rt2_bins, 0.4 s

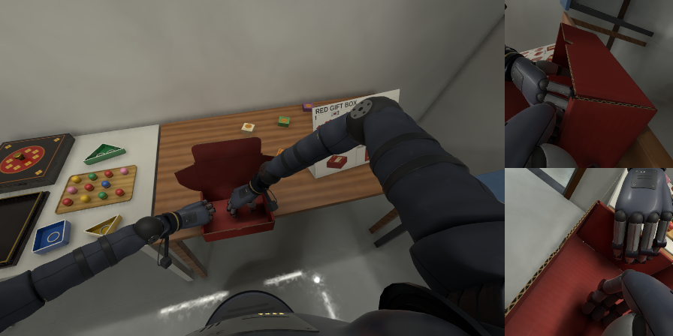R 452 -29 799, -3 -5 -100, -4 100 -5, 41, tips 15 19 124, 21 74 125, 3 75 126, -13 75 122, -27 77 109. L 457 117 815, 57 -7 -82, -3 99 -11, 4, tips 13 -38 123, 21 -57 124, 4 -58 123, -12 -59 121, -27 -61 109. Base. Head -9 52. Camera 118 -11 1487, 62 -9 -78, -15 -99 0

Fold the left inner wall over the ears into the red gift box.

0 128 128 128 128 128 128 132 128 128 128 128 128 128 128 128 128 128 128 128 128 128 128 128 128 116 128 128 128 255 127 128 127 128 127 128 128 127 129 128 127 128 128 127 128 128 128 128 128 128
